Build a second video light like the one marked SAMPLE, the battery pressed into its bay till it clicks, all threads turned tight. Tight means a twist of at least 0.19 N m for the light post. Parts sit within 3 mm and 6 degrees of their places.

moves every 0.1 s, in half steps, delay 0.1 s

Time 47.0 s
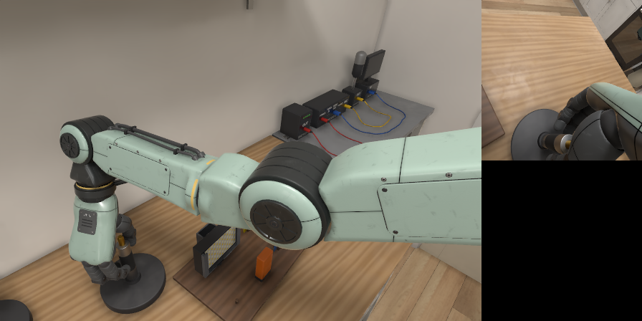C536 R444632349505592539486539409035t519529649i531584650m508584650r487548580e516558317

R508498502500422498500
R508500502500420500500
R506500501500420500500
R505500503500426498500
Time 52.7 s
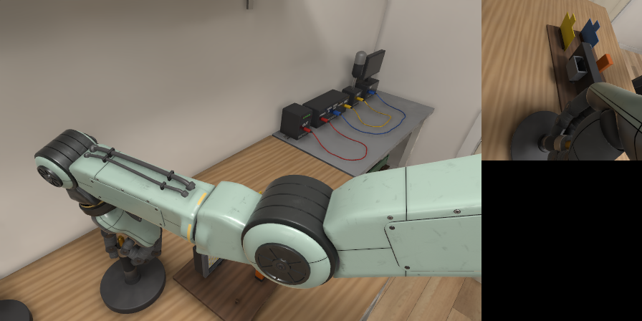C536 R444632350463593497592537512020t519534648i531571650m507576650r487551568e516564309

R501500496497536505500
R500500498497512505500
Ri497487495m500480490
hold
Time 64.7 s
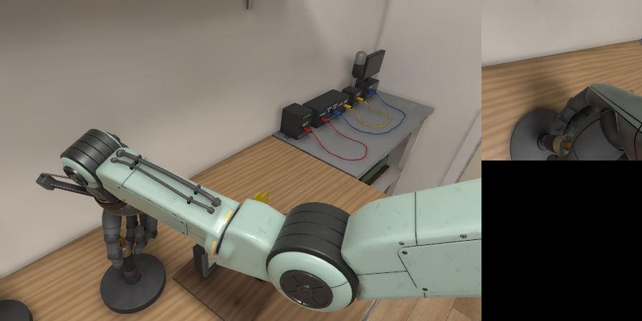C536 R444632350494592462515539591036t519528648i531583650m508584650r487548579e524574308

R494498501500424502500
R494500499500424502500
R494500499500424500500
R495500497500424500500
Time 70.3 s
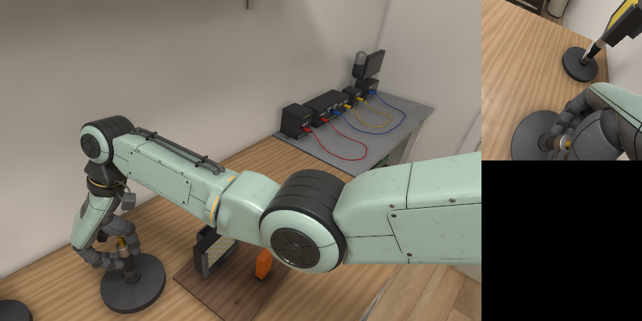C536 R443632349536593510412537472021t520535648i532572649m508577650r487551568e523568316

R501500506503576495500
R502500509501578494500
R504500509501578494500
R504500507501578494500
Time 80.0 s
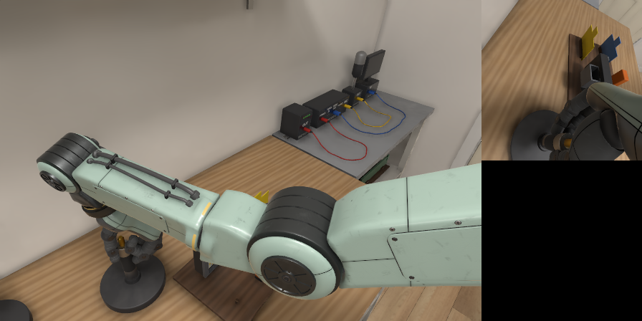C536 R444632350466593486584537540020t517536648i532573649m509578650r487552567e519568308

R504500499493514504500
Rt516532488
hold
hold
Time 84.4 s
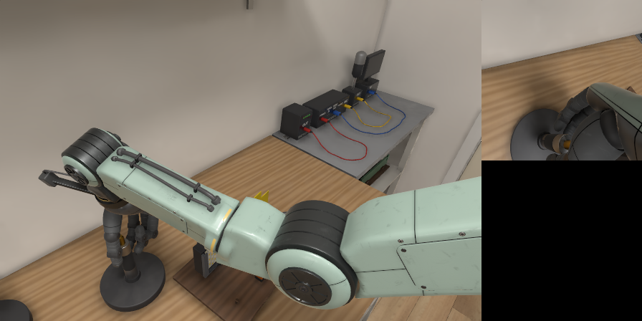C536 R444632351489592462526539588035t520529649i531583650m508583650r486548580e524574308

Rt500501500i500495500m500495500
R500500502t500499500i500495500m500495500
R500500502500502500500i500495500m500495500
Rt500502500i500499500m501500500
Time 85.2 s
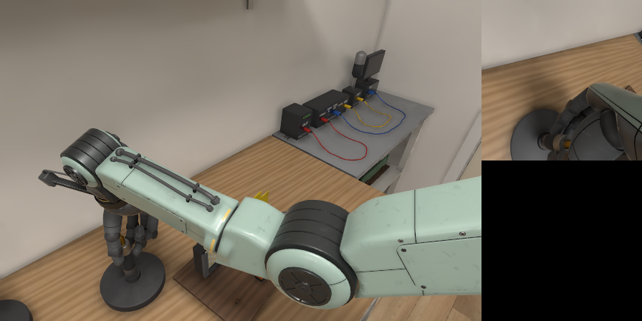C536 R444632351488592463527539588022t519535648i530576650m508577650r486548578e524574308

R501500502498504500500t504530490r500500497
R503500503498514501500m499483493r500500497
R503500503496526501500r500501497
R503500503496534501500
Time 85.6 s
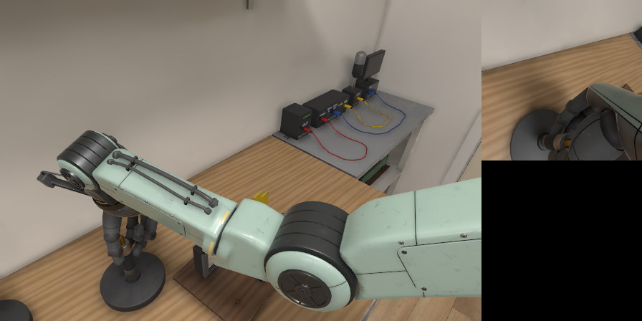C536 R443632351487593465531537587021t519535648i531575649m508577650r486548574e524574308

R505500503496536501500r500501497
R505500503496524501500
Rt509529490r500501497
hold
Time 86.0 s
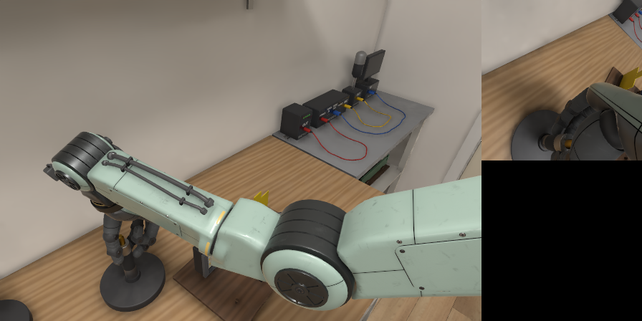C536 R443632351479593469549537579020t515536647i531573649m508577650r486550570e523573307

Rt511529490r500501498
R503500503494504501500
R503500503494510501500
R505500503494516501500t512530490m499482492r500501500
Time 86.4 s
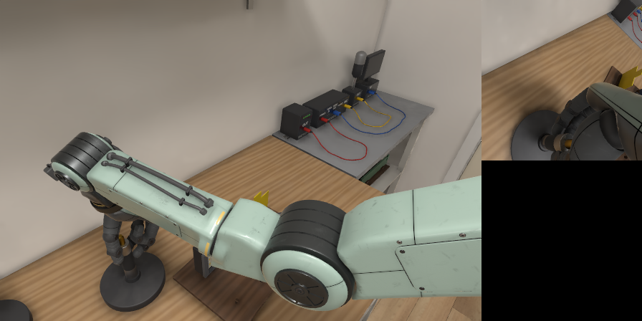C536 R443632351479593470550537579020t515536647i531573649m508577650r486551568e523573307

hold
R503500503
hold
Rt513530490
R501500502494504501500
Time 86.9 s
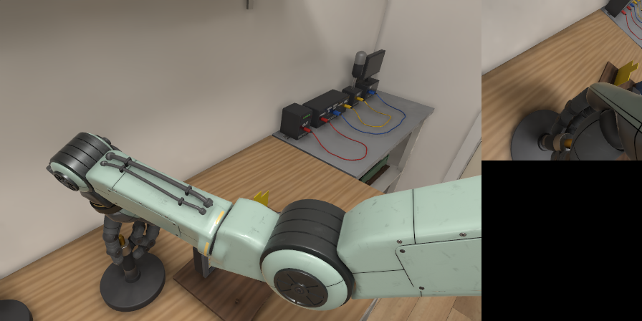C536 R444632351477593471554537575019t515536647i531574649m507576649r486552568e522573307

R503500503494512501500t514530489
R503500503494516501500
R503500503494512501500
Rt515529490i496486495
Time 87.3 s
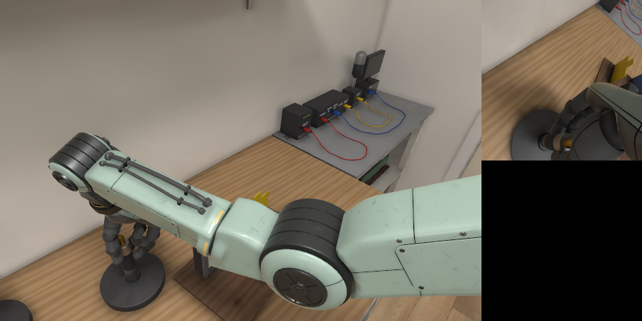C536 R444632351475593473559537572019t515537647i532574649m507576649r486552568e522572307

R501500504
hold
Rt516529490
Rt513522493i497489496m500487495
Rt504508499i499496499m500496499
Rt500499500i500501500m500501500
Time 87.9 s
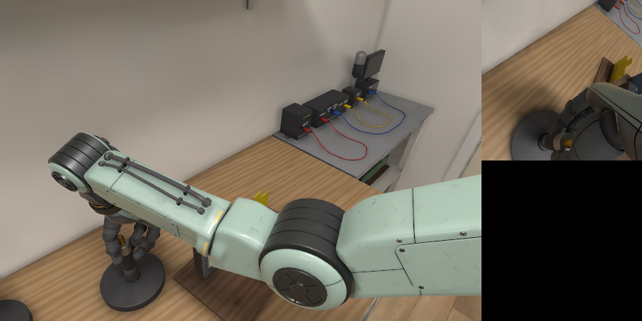C536 R444632351475593473559537572019t515537647i531574649m507576649r486552568e522572307

hold
Rt501500500i500501500m500502500
R501500502496502499500t501500500i500501500m500502500
Rt502499500i500503500m500503500
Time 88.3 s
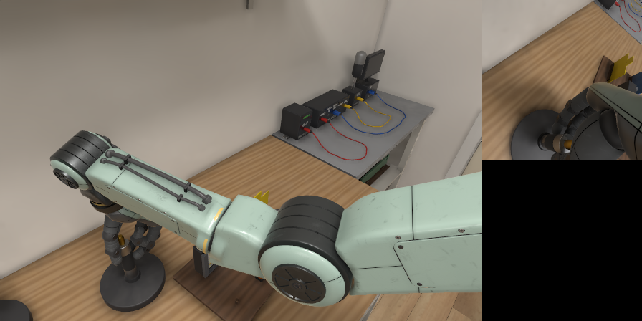C536 R444632351474592471560538570024t514533648i531576649m506577649r486552568e522572308

Rt503495500i500509500m500506500r500499503
Rt505494500i499508500m501506500r500499506
Rt506494500r500499506
Rt503498501r500499506
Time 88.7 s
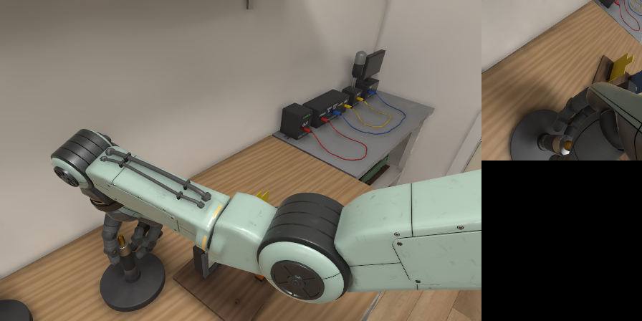C536 R444632351474592471560539570035t517529648i531583649m507583649r486551571e522571308

Rr500499505
Rr500498505
hold
Rt500501500
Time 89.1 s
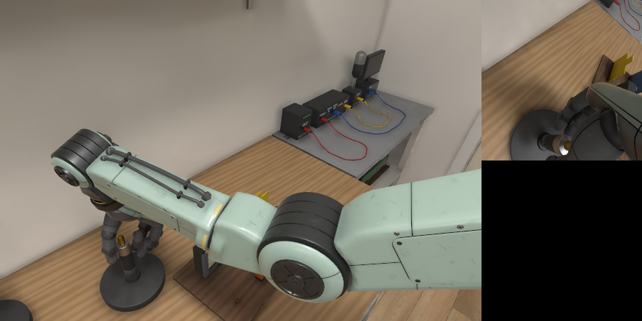C536 R444632351474592471560539570039t520526649i531585649m507585649r487549578e522571309

R500498500500498500500m501501501
R500486500504486501500
R500476500508472502500
R499472498510466500500
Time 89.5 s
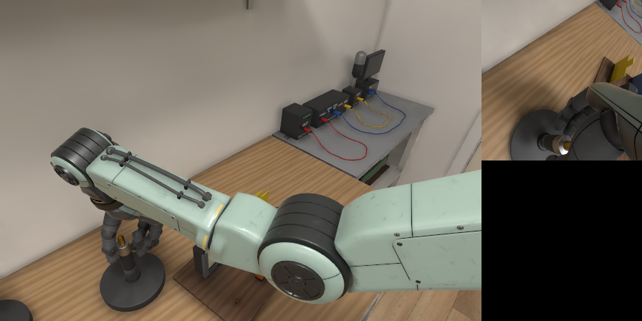C536 R444631351476592470557538573039t520527649i531585649m508586650r487548579e522572308

R498470500510466500500
R498472500510466500500
R498472500510466500500
R499472498508466502500
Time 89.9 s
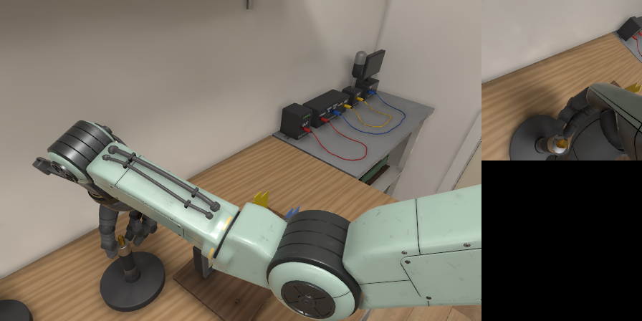C536 R444624351483595472535532588039t520527649i531585649m508586650r487548579e525576305

R498470500508466502500
R500470500510466500500
R500472498510468500500
R499472498510468502500
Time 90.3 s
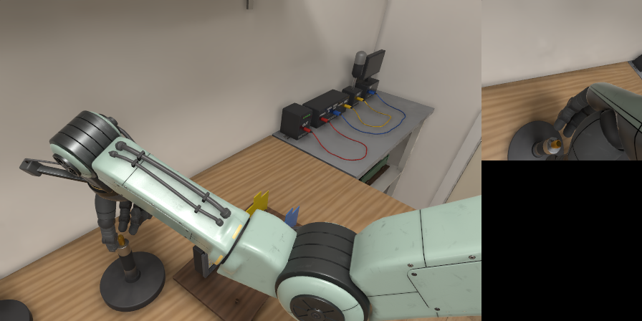C536 R444618351489596475510526596039t520527649i531585649m508586650r487548579e527579304

R502472499508466502500
R526470504508466500500
R551472510510466500500
R569488512510466502500
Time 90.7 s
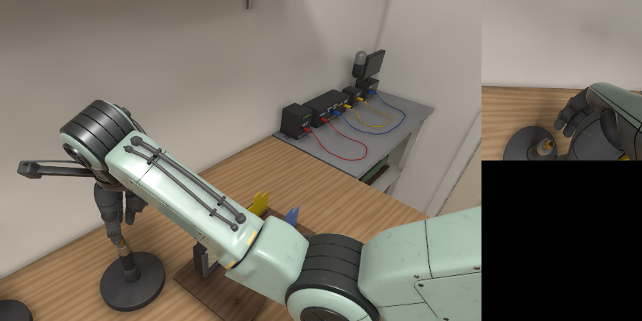C536 R446611351494598480485519597039t520527649i531585649m508586650r487548579e531583303

R579506515508466502500
R581516515508466500500
R579520515508466500500
R579522515508468500500
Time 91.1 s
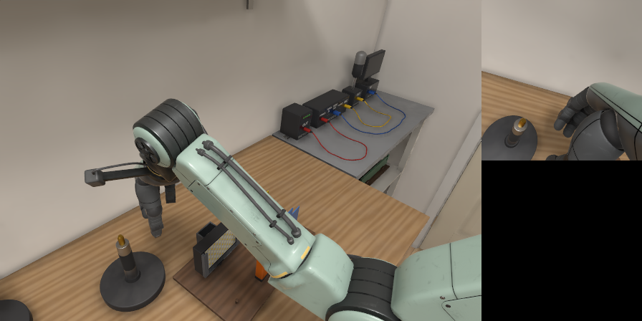C536 R463611355498599487460511591039t520527649i531585649m508586650r487548579e546594301

R581524515508468500500
R579524515508466500500
R577522514508466500500
R571520513508470500500
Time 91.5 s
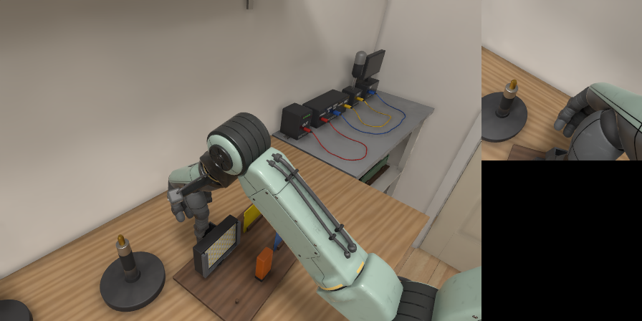C536 R480616358500600494437505578039t520527649i531585649m508586650r487548579e563602299

R561516510506476499500
R547512509504482501500
R534508506504486501500
R518504502502492499500
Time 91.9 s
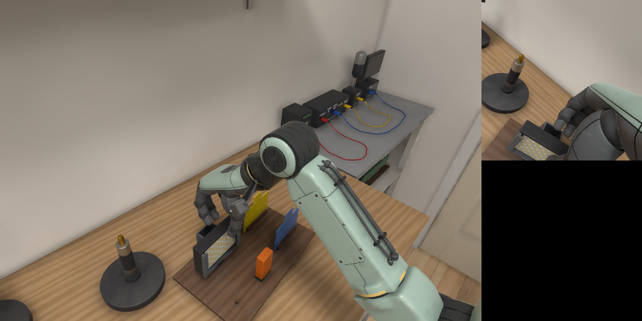C536 R494619361500600499423500564039t520527649i531585649m508586650r487548579e574606295

hold
hold
hold
R477512509t500502500m500497500
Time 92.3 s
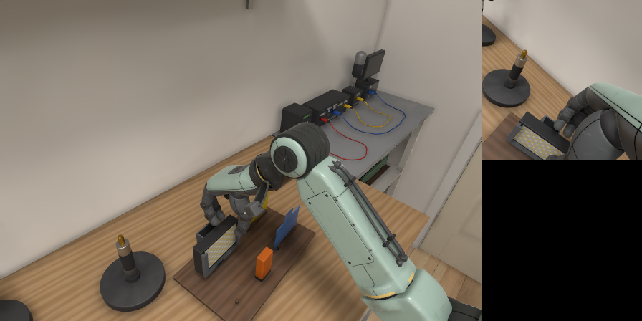C536 R496620361500600500421500561039t520527649i531585649m508586650r487548579e576607295

R457524515t500501500i500501501m500499500
R467536511498498500500t500507499i500498500m500496499r500500499
R485542505t500501500i500499500m500498499r500500501
R498538501m500499500
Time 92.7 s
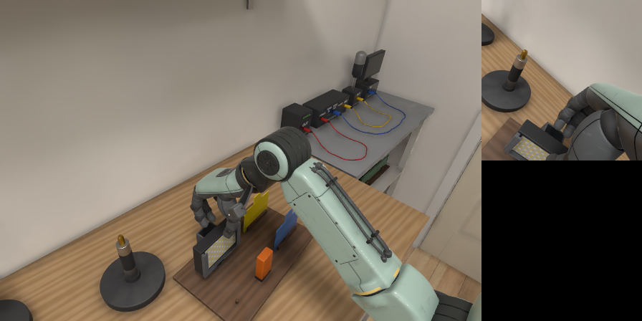C536 R490625363501600499421501561036t520529649i531585650m508584650r487548579e573606296

R502528499t500505499i500497499m500497499r500500499
R502516499t500499500i500499500m500500501r500501500
Ri500499500m500501500r500501500
Ri500500501r500500501
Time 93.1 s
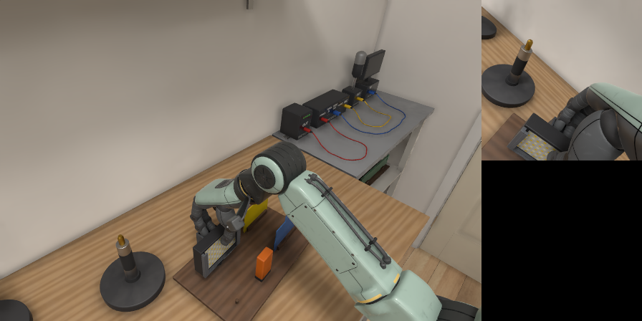C536 R490631363500600499421501561029t520533648i531582649m508581649r486548579e575606295

Rt500499500
Ri500501500
Rt500503500i500497500
Rt500504500i500495500
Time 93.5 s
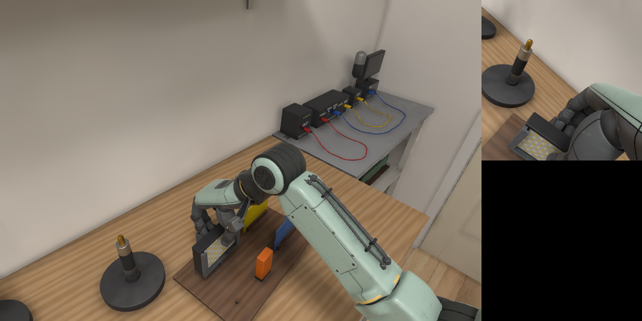C536 R490631363500600500421500561033t520530648i531583650m508582649r487549580e575606295

Rt500504500
Rt500504500i500500499
Rt500503500
Rt499503500i500502500
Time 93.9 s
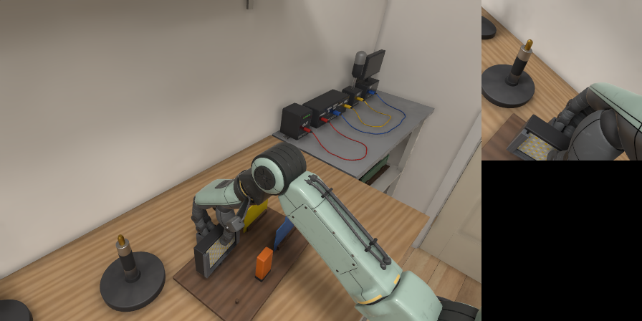C536 R490631363500600500421500561027t520534648i531580650m508582649r487549580e575606295

Rt500499500i500499500
Rt501511497i499493499m499494498r500500498
Rt502523492i498487497m499488496r500500496
Rt503530489i498485496m499485495
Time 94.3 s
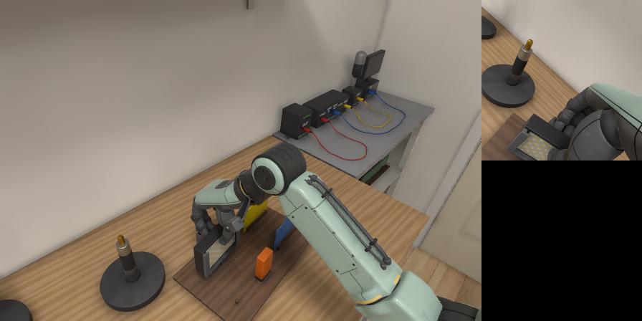C536 R490631363500600500421501561024t520537648i531580650m508581649r487549579e575606295

Rt503529489r500500496
Rt503529489i499484495r500500497
Rr500500497
Rr500501497
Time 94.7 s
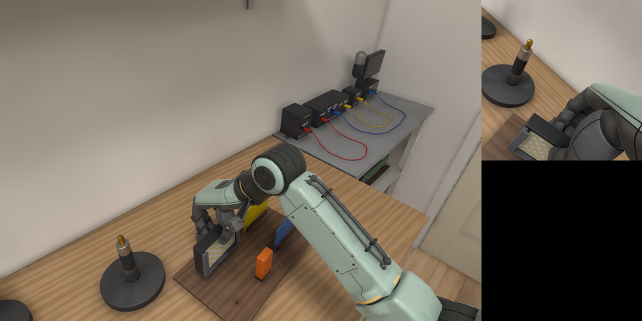C536 R490631363500600500421500561022t520538648i531579650m508580649r487549574e575606295

Rr500501497
hold
R500482500r500501497
R500456500
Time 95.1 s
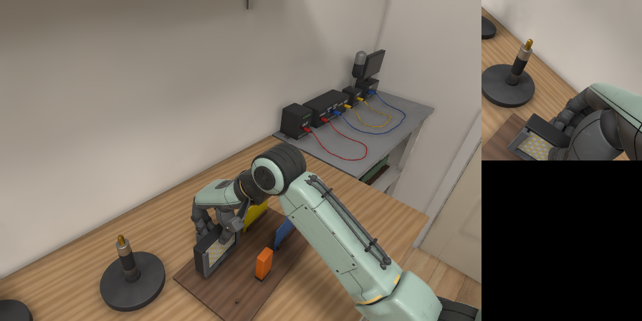C536 R490631363500600499421501561022t520538648i531579650m508580649r487550571e575606295

R492428498500502500500
R481408495500504500500r500501498
R463404491500506500500
R446412485500506500500
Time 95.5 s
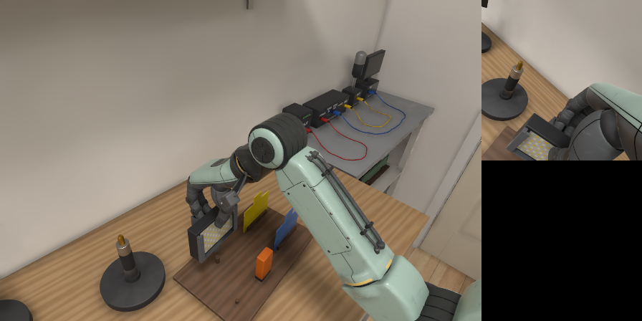C536 R487615363500600500422500562022t520538648i531579650m508580649r486551568e570604299

R432420482500504500500
R425430480498504500500
R419436479498506500500
R415444476500506500500
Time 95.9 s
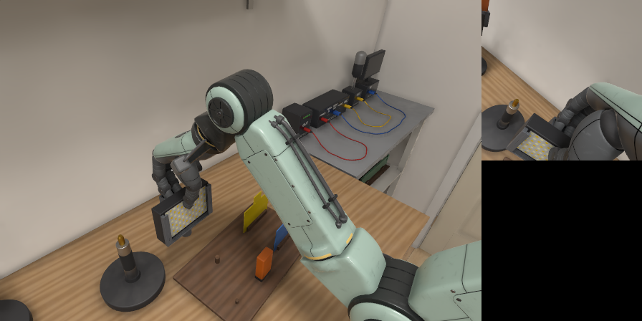C536 R472598358500600499425501566022t520538648i531579650m508580649r486551567e554597305

R413452475500506500500
R411460475500506500500
R421472477502504500500
R434488482501504502500
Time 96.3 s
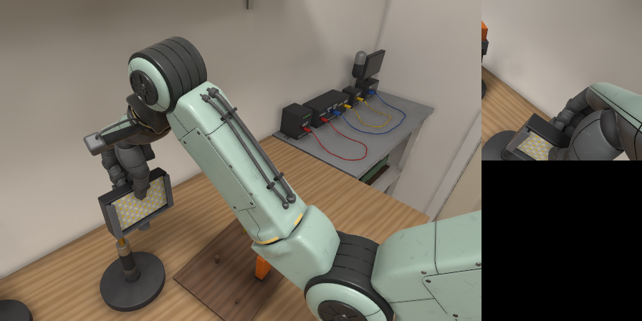C536 R452589353501600499428502569022t520538648i531579650m508580649r486551567e538587306

R454504487
R473518492
R490518498
hold
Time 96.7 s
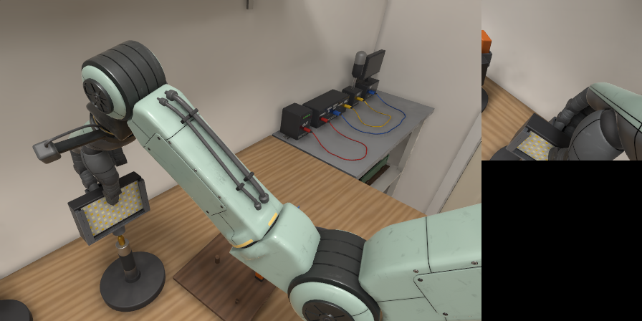C536 R443591351501600499429501570022t520538648i531579650m508580649r486551567e531583305

hold
R500500500502502500500
R501508496504506501500
R502514492508508502500
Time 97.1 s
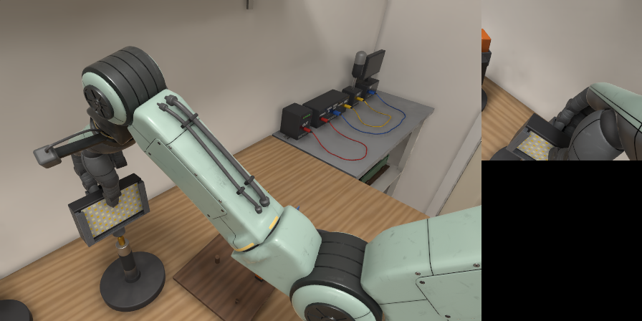C536 R443591351500600500430500571022t520538648i531579650m508580649r486551567e532583304

R501514494
R500510498
R502510500
R501510502
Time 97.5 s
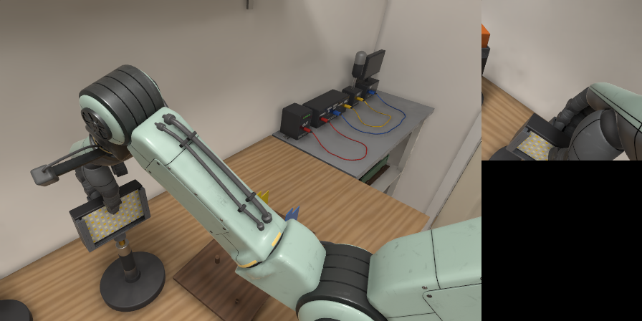C536 R443594350499600503432497573022t520538648i531579650m508580649r486551567e534585301

hold
hold
hold
R500506498
R500514500
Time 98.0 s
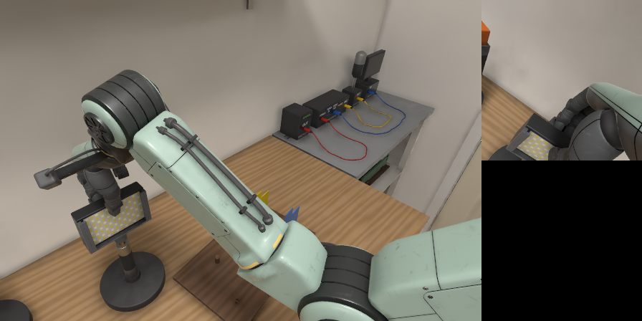C536 R443596350499600503432497573022t520538648i531579650m508580649r486551567e534586301

R500518500
R502516500
R502510499
hold
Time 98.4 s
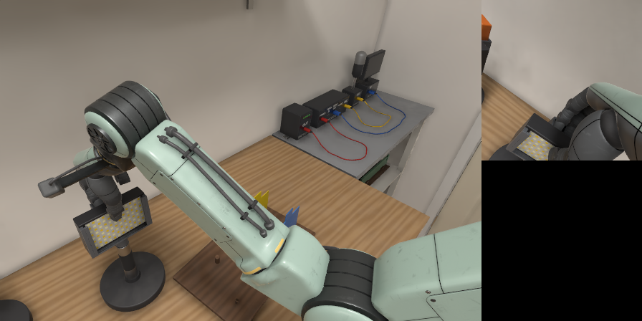C536 R443599350499600503432497573022t520538648i531579650m508580649r486551567e536587301

R500502500
hold
Rt501522493i498488497m500489497
Rt500507498i499496499m500496499
Rt500499500i500501500m500501500
hold
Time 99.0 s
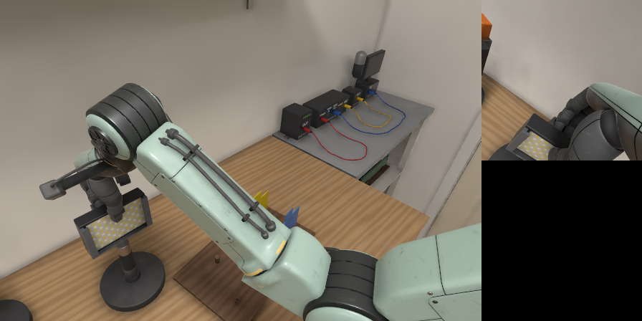C536 R443599350499600503432497573024t520537648i531580650m508581650r486551567e536587301

Ri500501500m500501500
Rt500500499i500501500m500501500
Rt500499500i500502500m500502500
Rt500498500
hold
Rt500499500i500501500m499502500
hold
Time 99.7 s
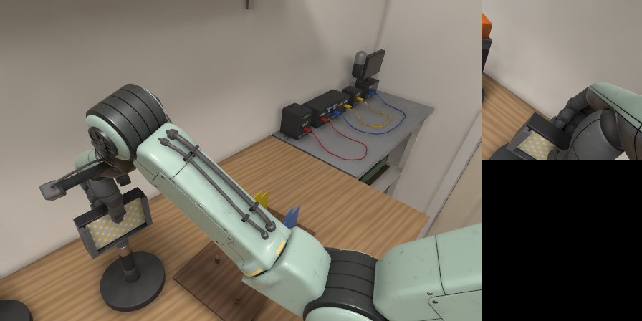C536 R443600350499600503432497573029t520535648i531583650m508583649r486551567e536587301

hold
hold
R500472500
R506444499
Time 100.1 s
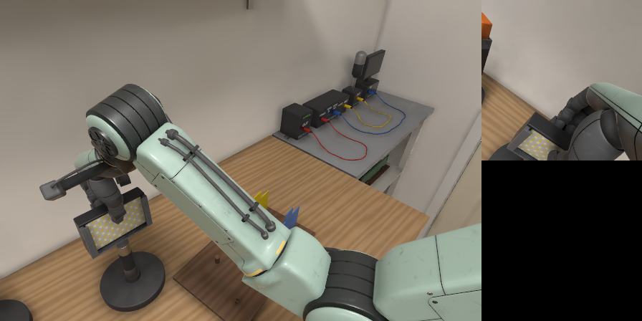C536 R443600350499600503432497573030t520534648i531584650m507585649r486551567e536588301

R533442502t500498500m501500500r500499502
R565456503500498500500t500496500i500499500m501499500r500499506
R591478505498494500500t500496501m501498501r500497508
R606500505498494500500r500498508
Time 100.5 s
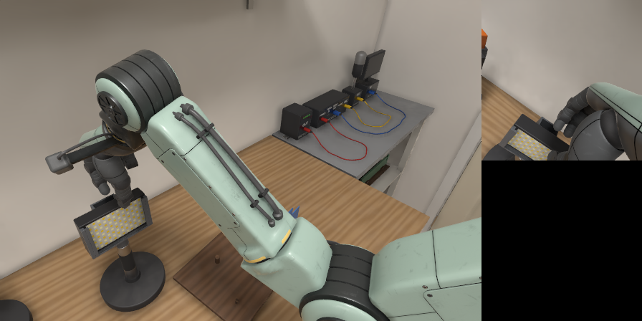C536 R450589350499600504431496573032t519533648i531583650m508585649r487550570e536587302

R608514505499494498500r500499506
R604522504499494498500r500500504
R602530504497494497500
R602538504497494497500
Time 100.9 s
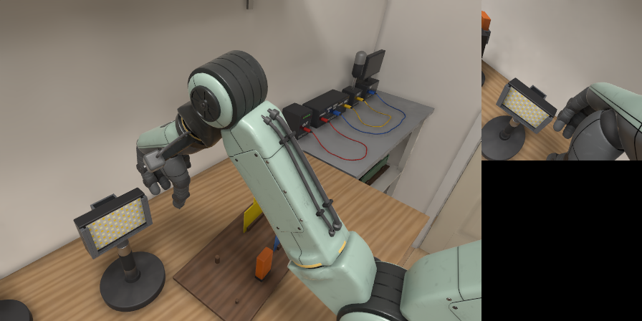C536 R473590351498600503428496569034t519530649i531583650m508583650r487548578e551596302

R600546505
R596552504499496498500
R590560503499494498500
R583568503499494498500
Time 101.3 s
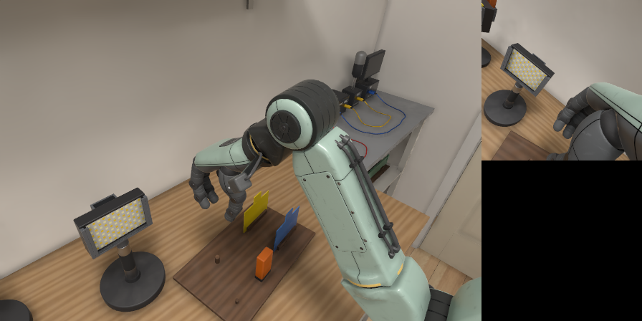C536 R495600352499600502425498566033t519530649i531583650m508583650r487548579e569605297

R577572504499494498500
R569574502499494498500
R555568501
R541560501498498500500
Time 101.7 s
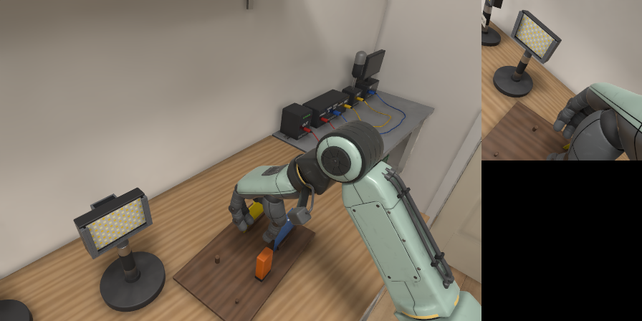C536 R512615352499600501422499563033t519530649i531583650m508583650r487548579e586609286

R528546503
R518534500500498498500
R510520500
hold
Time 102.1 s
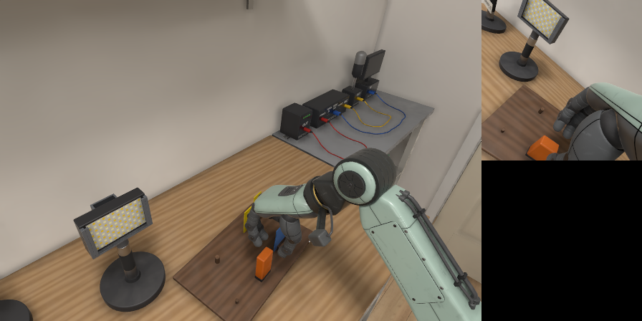C536 R519626353500600500421500561033t519530649i531583650m508583650r487548579e593610279

hold
hold
R487514509
R477530517
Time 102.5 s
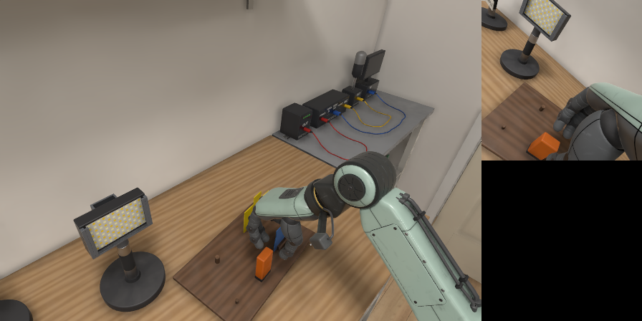C536 R520627353500600500421500561033t519530649i531583650m508583650r487548579e593610278

R483538512
R493538504
R500532500
R502524499
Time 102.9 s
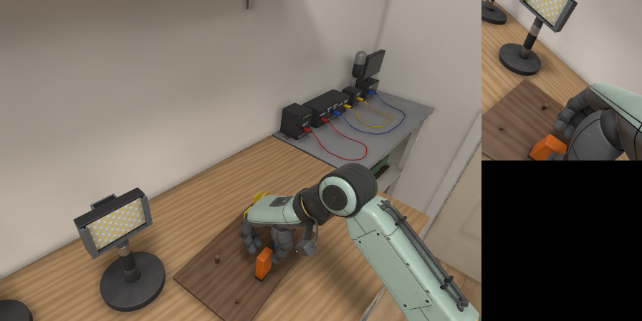C536 R517636355501600500421501561033t519530649i531583650m508583650r487548579e593610279

R500514498
hold
hold
hold
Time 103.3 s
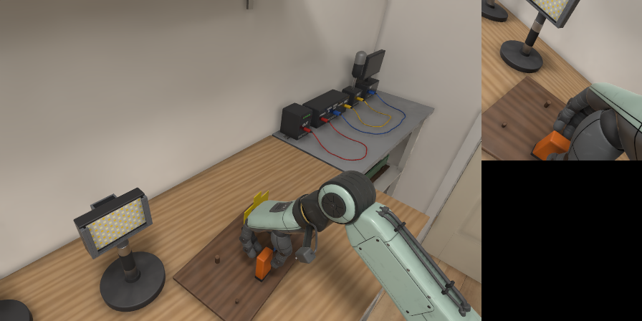C536 R517638355500600500421500561033t519530649i531583650m508583650r487548579e594610278

Rt500502500i500499500m500498500
Rt500505500i500496500m500494500
Rt500505500i500496500
Rt500505500i500496500m500494500
Rt500504500i500496500m500494500
